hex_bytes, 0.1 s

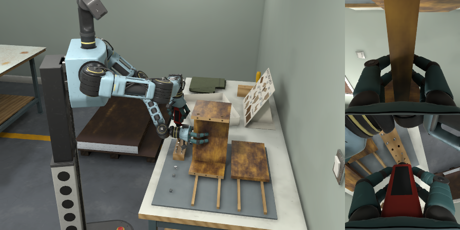R 46 836 1665, 10 99 14, -83 0 56, 35, tips 19 -26 129, 19 25 130, -19 25 130, -19 -25 130. L 181 862 1515, 98 -1 -22, 22 0 98, 9, tips 18 12 130, 19 -13 131, -19 -12 131, -19 12 130. Base. Camera 1044, 1 44 90, 100 -1 0

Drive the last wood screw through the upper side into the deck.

8017F3804800800800D2A800800800800800800800800800800800800800800800800800800FFF800800800800800800800800800800800800800800800
